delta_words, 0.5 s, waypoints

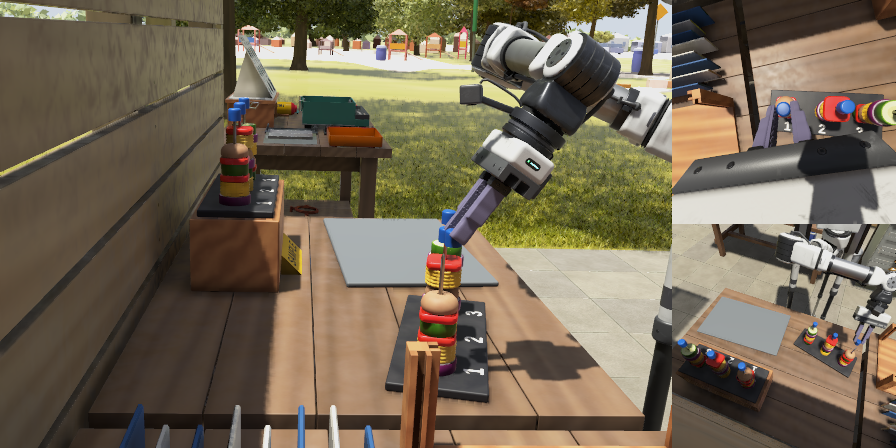R 153 216 795, -55 83 -4, -7 0 100, 19. Base. Camera 403, 1 26 97, 100 -3 0

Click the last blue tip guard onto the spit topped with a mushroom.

R left 12 down 7 near 6 tipaway 0 close 19 B500500500
